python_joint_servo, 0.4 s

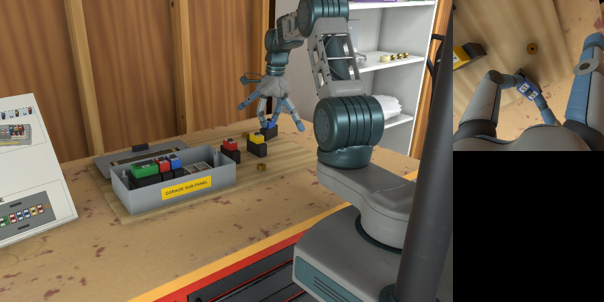R joints 11 15 32 83 -8 60 58, 653 -205 71, 10 2 -99, 23 -97 0, 35, tips 0 -26 157, 122 0 140, 0 28 157, -121 0 140. Torso joints 577. Base. Camera -246 622 476, 75 -54 -39, -59 -81 -1
arm.servo_j([0.185, 0.258, 0.550, 1.455, -0.131, 1.052, 1.008])
arm.gripper.move(0.035)
arm.move_thumb(0.000, -0.026, 0.157)
arm.move_index(0.122, 0.000, 0.140)
arm.move_middle(0.000, 0.028, 0.157)
arm.move_ring(-0.121, 0.000, 0.140)
torso.move(0.577)
base.move(0.000, 0.000, 0.000)

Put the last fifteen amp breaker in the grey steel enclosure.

arm.servo_j([0.192, 0.252, 0.518, 1.396, -0.157, 1.141, 1.035])
arm.gripper.move(0.019)
arm.move_thumb(0.000, -0.012, 0.150)
arm.move_index(0.110, 0.000, 0.149)
arm.move_middle(0.000, 0.005, 0.146)
arm.move_ring(-0.110, 0.000, 0.149)
